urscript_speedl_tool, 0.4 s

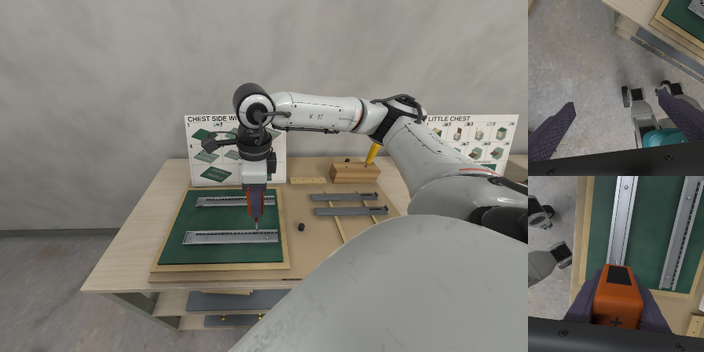R -20 365 300, -1 100 0, -2 0 100, 42. L -350 210 -32, 0 100 0, 78 0 63, 128. Base. Head -39 41. Camera 1356, 0 66 75, 100 0 0

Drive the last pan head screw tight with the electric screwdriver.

speedl(in_tool([-0.067, 0.000, 0.030, 0.00, 0.00, 0.01]), a=5) # right
rq_move(192) # right
speedl(in_tool([0.000, 0.000, 0.000, 0.00, 0.00, 0.00]), a=5) # left
rq_move(0) # left
set_base([0.000, 0.000, 0.000])
set_head([0.00, 0.00])
